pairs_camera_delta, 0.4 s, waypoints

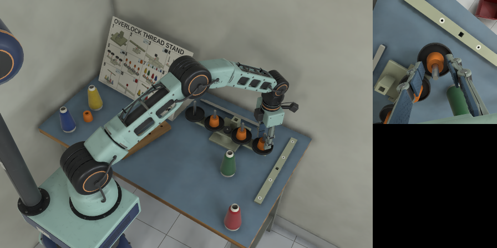R 287 54 1561, 2 65 76, 29 72 -63, 47. Base. Camera 2083, -1 -66 -75

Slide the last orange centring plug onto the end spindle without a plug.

position x=-9 y=-45 z=-48 rotation rx=-0.3 ry=-0.8 rz=-0.6
